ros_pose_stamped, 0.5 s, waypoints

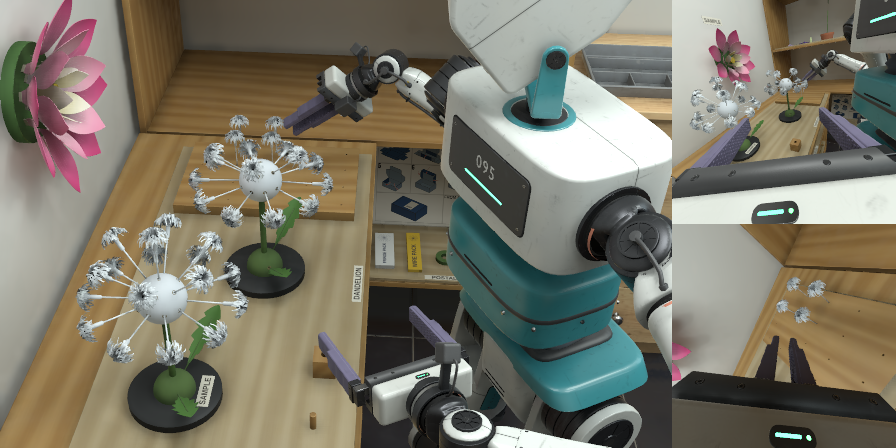R 179 -669 945, 64 -45 -62, -69 1 -72, 19. L 360 79 1064, -1 -98 -17, -100 1 0, 128. Base. Camera 781 881 1924, -33 -73 -60, -91 41 1
right_pose: {position: {x: 0.1791, y: -0.6692, z: 0.9447}, orientation: {x: -0.567, y: 0.699, z: -0.418, w: 0.121}}
right_gripper: {position: 0.0188}
left_pose: {position: {x: 0.3604, y: 0.0791, z: 1.0639}, orientation: {x: 0.538, y: -0.545, z: 0.451, w: 0.458}}
left_gripper: {position: 0.1280}
base: {forward: 0.0000, left: 0.0000, turn_left: 0.000}

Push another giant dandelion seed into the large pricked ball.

right_pose: {position: {x: 0.1646, y: -0.7080, z: 0.8847}, orientation: {x: -0.749, y: 0.458, z: -0.466, w: -0.110}}
right_gripper: {position: 0.0244}
left_pose: {position: {x: 0.3604, y: 0.0789, z: 1.0638}, orientation: {x: 0.537, y: -0.545, z: 0.452, w: 0.459}}
base: {forward: -0.0001, left: 0.0000, turn_left: 0.000}
